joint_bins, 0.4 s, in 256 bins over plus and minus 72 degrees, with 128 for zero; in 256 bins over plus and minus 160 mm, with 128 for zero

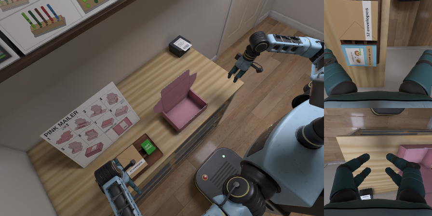R joints 43 76 -38 127 89 -91 -44, 391 -262 1001, 8 17 -98, -1 99 17, 34, tips 19 -25 130, 19 25 131, -19 26 131, -19 -25 131. L joints 48 86 -54 93 87 -84 5, 418 503 937, 0 0 -100, -100 4 0, 112, tips 18 94 113, 19 -95 113, -19 -94 113, -19 91 115. Torso joints 719. Base. Camera 205 370 1774, 38 -26 -89, -68 -72 -8

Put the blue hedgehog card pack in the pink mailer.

127 130 129 128 129 130 127 80 128 128 128 128 128 128 128 128 128 128 128 128 128 129 128 130 128 128 129 255 128 128 128 128 128 128 128 128 128 128 128 128 128 144 181 126
